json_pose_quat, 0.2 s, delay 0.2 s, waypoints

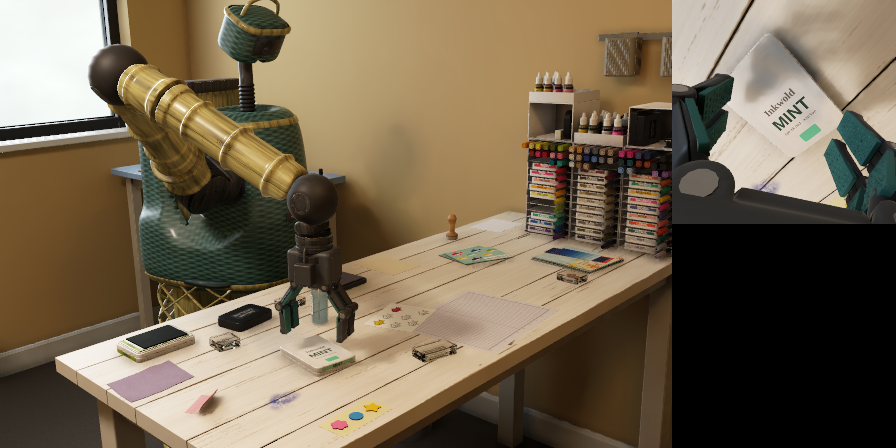R 729 -549 56, 0 -1 -100, 97 23 0, 95. Base. Camera 1506 -1471 542, -60 76 -24, 79 61 -3
{"arm": {"position": [0.729, -0.549, 0.056], "rotation": [0.003, 0.620, 0.785, -0.005], "gripper": 0.095}, "base": [0.000, 0.000, 0.000]}

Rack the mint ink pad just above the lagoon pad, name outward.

{"arm": {"position": [0.730, -0.549, 0.055], "rotation": [-0.013, 0.271, 0.962, -0.002]}, "base": [0.000, 0.000, 0.001]}
